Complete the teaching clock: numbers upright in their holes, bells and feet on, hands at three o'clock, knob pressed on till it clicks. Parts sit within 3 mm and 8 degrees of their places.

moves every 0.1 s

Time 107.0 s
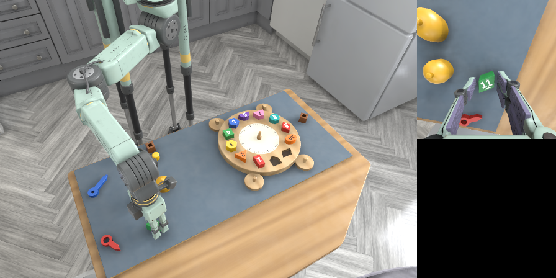C550 R460699343500600500567500426043e413643420

hold
R500500500500500500476
hold
hold
hold
hold
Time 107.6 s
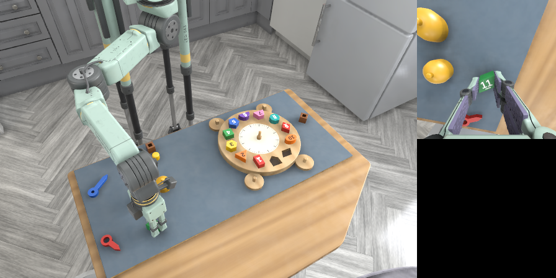C550 R460699343500600500567500426029e413643420

hold
R500498500
R500491500
R501482500500501500500
R504468502500505500500
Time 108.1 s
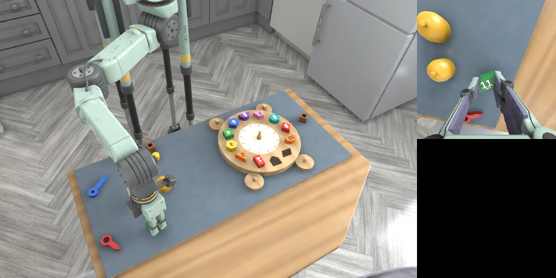C550 R460695343500600500567500425028e413641420

R511460507500511501500e505483497
R529466519500522501500
R548479530500532500500
R557493536501537500500
R561497537501538500500
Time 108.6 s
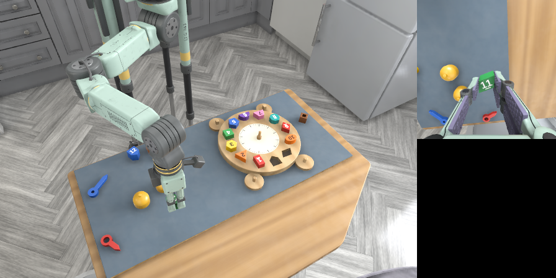C550 R477681354499600499529499404028e416635418

R560500537501537499500
R560501537501537499500
R559501537501537499500
R560500538501538500500
R560500538500538500500
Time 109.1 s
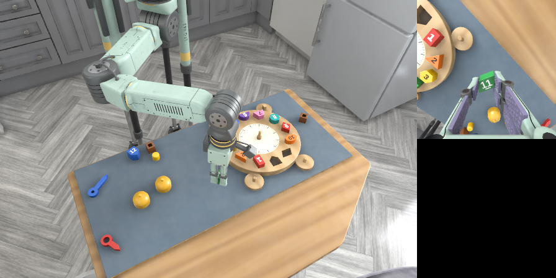C550 R509681373500600500463500407028e429634413

R558500537500537500500
R560500538500538499500
R559500537500538499500
R559500536500537500500e549500497
R558501536500537500500e550498500
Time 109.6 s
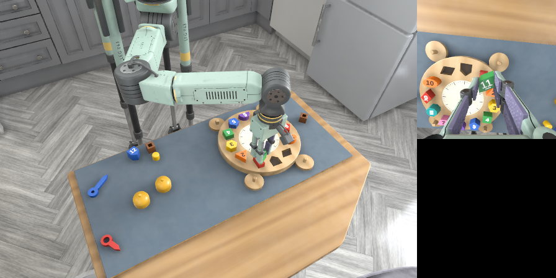C550 R540681393499600500413499451028e453632410

R552504532500533500500e546500502
R545507528500529499500e540502503
R533516521500524499500e528506503
R518522511500516499500
R508520504500508499500
